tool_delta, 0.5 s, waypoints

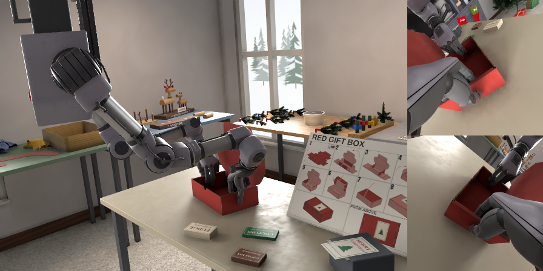R 77 564 1327, 3 100 -6, -47 6 88, 3, tips 15 39 124, 21 57 125, 5 57 124, -12 43 56, -28 40 50. L -34 564 1527, 2 100 -5, -48 5 88, 3, tips 16 -35 123, 21 -53 124, 5 -53 125, -12 -43 56, -28 -40 51. Base. Camera 1366, -2 23 97, 100 9 0

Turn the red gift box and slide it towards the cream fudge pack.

R500501500501500500501t500498500i500501500m500501500r500500500l500500501 L500501500500500500502t500501500i500499500m500499500r500500501l500500500
